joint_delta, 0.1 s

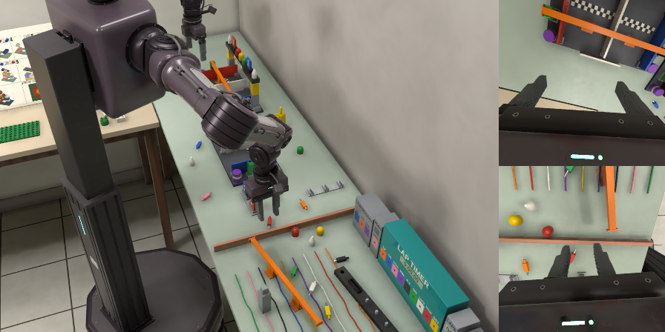R joints 79 103 -123 123 -54 -25 29, 211 -427 887, -3 -9 -100, -96 27 0, 36. L joints 100 46 -124 76 -65 13 111, 547 346 974, 0 0 -100, -18 -98 0, 110. Torso joints 844. Base. Camera -514 -1220 1963, 49 59 -64, 75 -66 -3

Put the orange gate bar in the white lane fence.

R488591503458543553350500 L499499500499500500500500 B500500500
